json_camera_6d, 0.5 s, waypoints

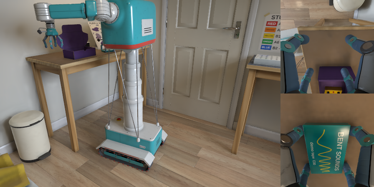R -319 -423 1869, 1 92 40, 16 -39 91, 100, tips 0 -58 123, 56 0 123, 0 56 123, -60 0 124. L -634 -347 1398, -1 92 38, -99 5 -16, 90, tips 0 51 123, 51 0 123, 0 -52 123, -52 0 123. Base. Camera 1133, 0 -92 -38
{"right": {"position": [-0.319, -0.423, 1.869], "rotation": [-0.987, -0.059, 0.151, 0.162, -0.392, 0.905], "gripper": 0.100, "thumb": [0.000, -0.058, 0.123], "index": [0.056, 0.000, 0.123], "middle": [0.000, 0.056, 0.123], "ring": [-0.060, 0.000, 0.124]}, "left": {"position": [-0.634, -0.347, 1.398], "rotation": [0.165, 0.377, -0.911, -0.986, 0.054, -0.156], "gripper": 0.090, "thumb": [0.000, 0.051, 0.123], "index": [0.051, 0.000, 0.123], "middle": [0.000, -0.052, 0.123], "ring": [-0.052, 0.000, 0.123]}, "base": [0.000, 0.000, 0.000]}

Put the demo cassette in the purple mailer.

{"right": {"position": [-0.319, -0.461, 1.853], "rotation": [-0.987, -0.059, 0.151, 0.162, -0.394, 0.904], "gripper": 0.080, "thumb": [0.000, -0.045, 0.124], "index": [0.037, 0.000, 0.123], "middle": [0.000, 0.035, 0.123], "ring": [-0.041, 0.000, 0.125]}, "left": {"position": [-0.634, -0.347, 1.398], "rotation": [0.165, 0.377, -0.912, -0.986, 0.054, -0.156], "gripper": 0.090, "thumb": [0.000, 0.052, 0.123], "index": [0.051, 0.000, 0.123], "middle": [0.000, -0.051, 0.124], "ring": [-0.051, 0.000, 0.123]}, "base": [0.000, 0.000, 0.000]}
